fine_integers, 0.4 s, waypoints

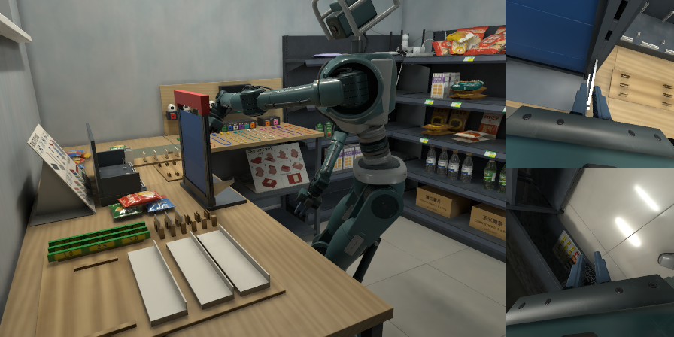R 260 -303 557, 52 -15 -84, -85 -15 -50, 17. L 623 9 960, 44 38 -81, 66 -76 0, 12. Base. Camera 76 1333 1274, 23 -93 -28, -97 -23 -4
25961,-30346,55676,-20806,18703,-7471,1744,62289,883,95998,-26233,-9796,-8471,1182,0,0,0

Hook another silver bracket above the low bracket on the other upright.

25963,-30345,55693,-20805,18703,-7471,1744,62044,689,96418,-26388,-9858,-8257,1535,5,7,0
